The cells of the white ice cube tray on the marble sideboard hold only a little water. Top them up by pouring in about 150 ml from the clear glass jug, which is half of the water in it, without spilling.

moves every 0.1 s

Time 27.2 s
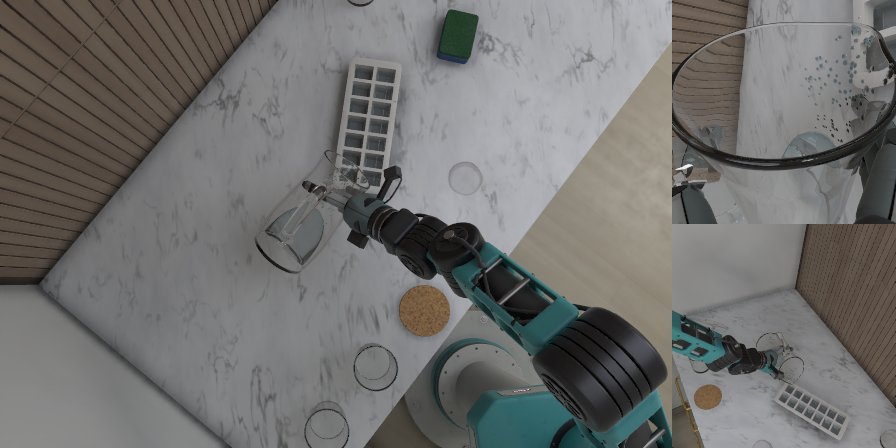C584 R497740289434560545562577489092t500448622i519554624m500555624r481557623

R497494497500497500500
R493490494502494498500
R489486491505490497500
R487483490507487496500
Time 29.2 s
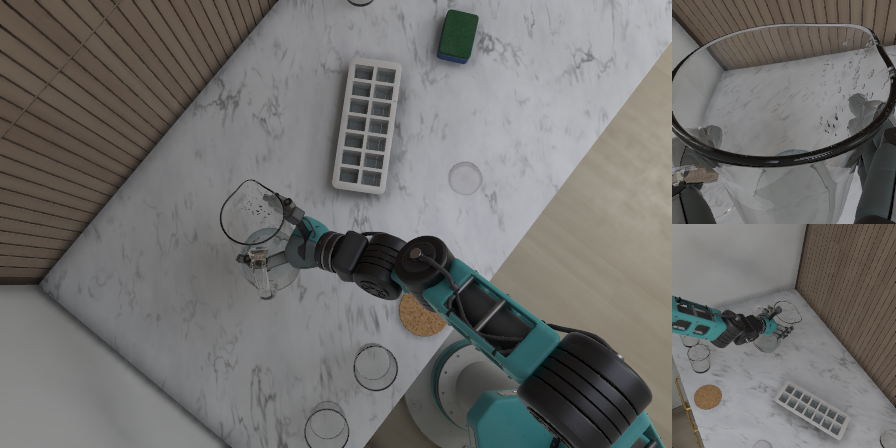C584 R469721270415546526541526587092t500447622i519552624m500554625r481556624

R482497487513489503500
R480497486514489504500
R477499483513489505500
R474503480512490505500
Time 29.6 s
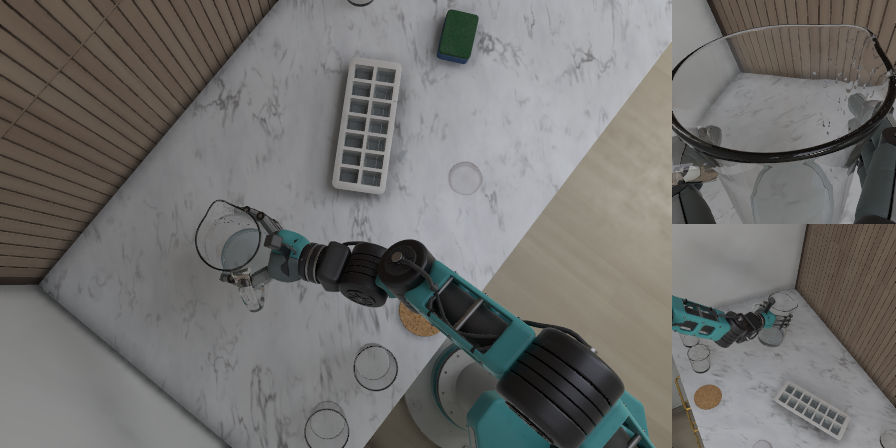C584 R461721265410537521527511596092t500447622i519552624m500554625r481555624

R468507474510489504500
R466512472506489503500
R470517474502492502500i500473501m500479502r500480502
R477519478500494501500
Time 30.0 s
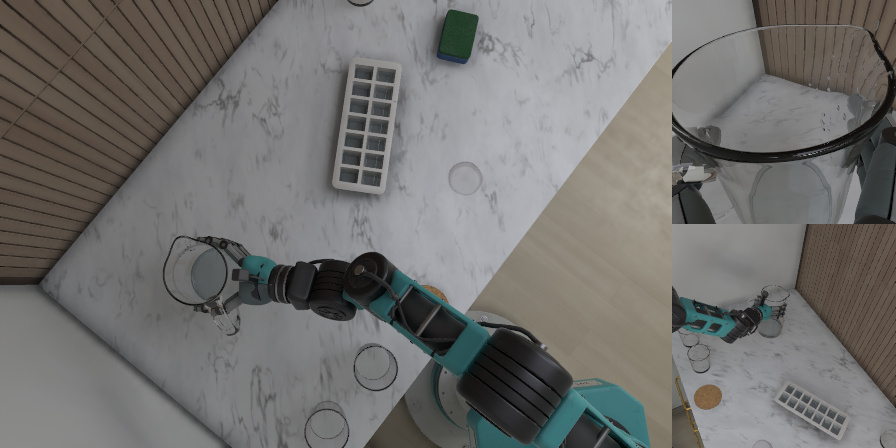C584 R446727252405531510511502599092t500446622i519552624m500553625r481555624

R486517487
R494514494500498500500
R498509498
R500505500500500499500
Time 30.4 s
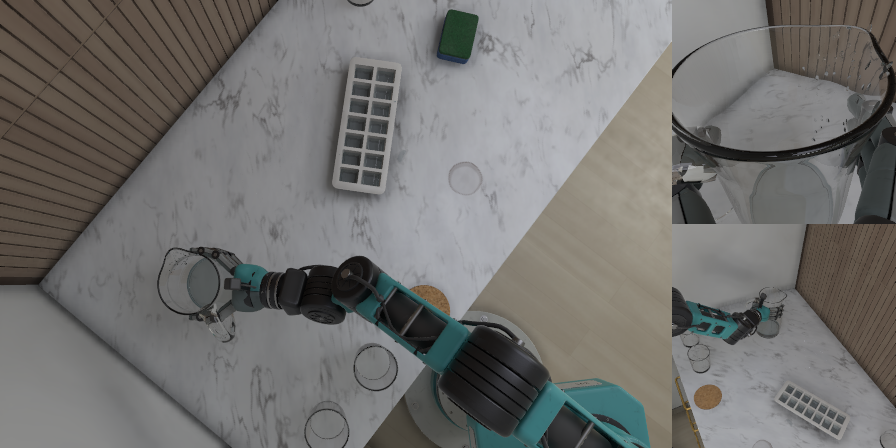C584 R443733249405531507508501600092t500446622i519551624m500553625r481555624

R501501500
hold
hold
hold
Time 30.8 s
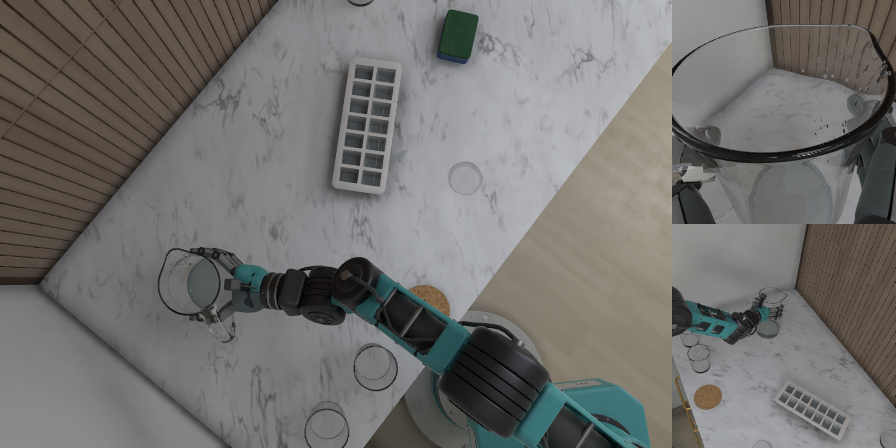C584 R443733249405531508509501600092t500446622i519551625m500553625r481555624

R500501501501500499500t500520502i500487502m500490502r500491502
Rt500501500i500500501m500501500r500501500
Rt500499500i500501500
R500501500m500501500r500501500
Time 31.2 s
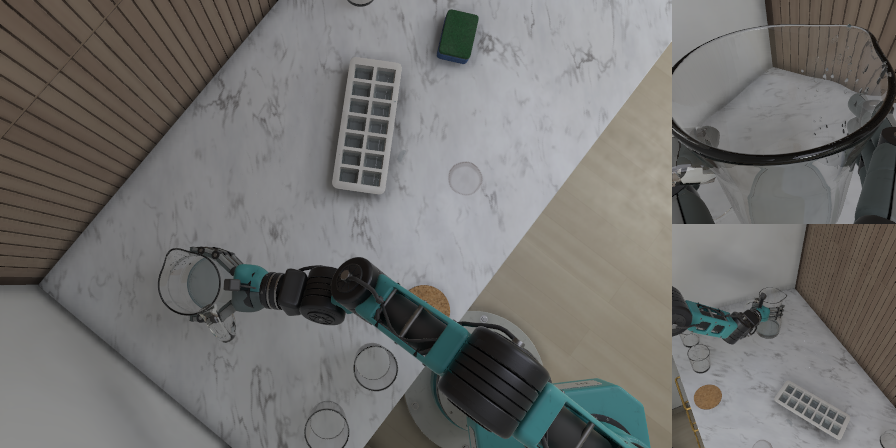C584 R443734250405532508509500600096t500443621i519553625m500554625r481556624

Ri500501500m500501500r500501500
Rt500500501m500501500r500501500
Rt500496500i500505500m500505500r500504500
Rt500491500i500509498m500510497r500508498
